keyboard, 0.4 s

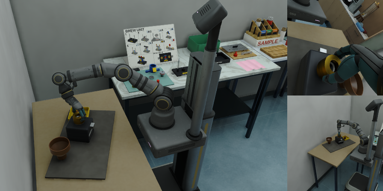R -305 913 1060, 0 100 0, 74 0 -67, 52, tips 13 5 105, 20 69 105, 6 69 105. Base. Camera 1063, 2 59 81, 100 -3 0

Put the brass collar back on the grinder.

> a3 w1 e24 x15 thumb 0 3 0 index 0 -1 0 middle -1 -1 0
